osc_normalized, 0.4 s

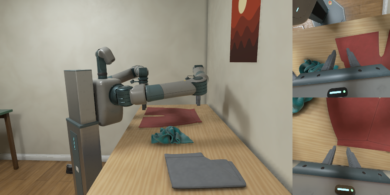R 671 -339 951, 0 0 -100, 74 67 0, 44. L 315 -115 950, 0 0 -100, 74 67 0, 44. Base. Camera -548 -1151 1276, 64 75 -18, 75 -65 -4

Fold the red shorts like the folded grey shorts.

[0.010, 0.014, -0.389, 0.000, 0.004, 0.014, 0.31, 0.011, -0.002, -0.387, 0.004, 0.002, 0.015, 0.31, 0.000, 0.000, 0.000]
